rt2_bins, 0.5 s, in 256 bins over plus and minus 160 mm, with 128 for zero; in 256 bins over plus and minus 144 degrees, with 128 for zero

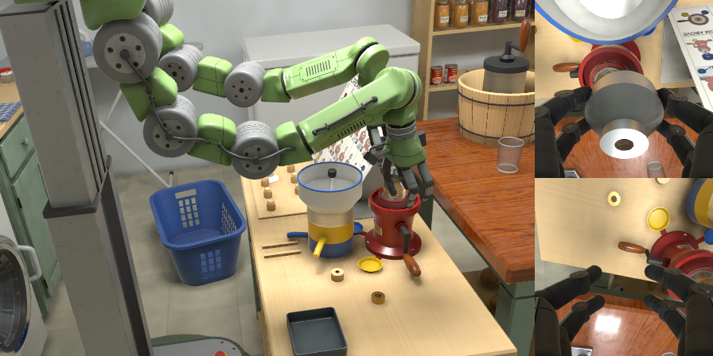R 623 -203 256, 16 5 -99, -25 97 1, 44, tips 19 -30 146, 18 30 147, -18 30 146, -18 -30 146. L 637 0 261, 18 -2 -98, 13 99 0, 66, tips 18 41 146, 18 -41 146, -18 -41 147, -18 41 147. Base. Camera 222 -1206 856, 8 88 -46, 99 -13 -7

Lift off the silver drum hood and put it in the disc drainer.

0 155 204 132 128 128 128 165 128 128 128 128 128 128 128 128 128 128 128 128 67 222 130 128 128 154 153 128 128 128 128 128 128 128 128 128 128 128 128 128 128 128
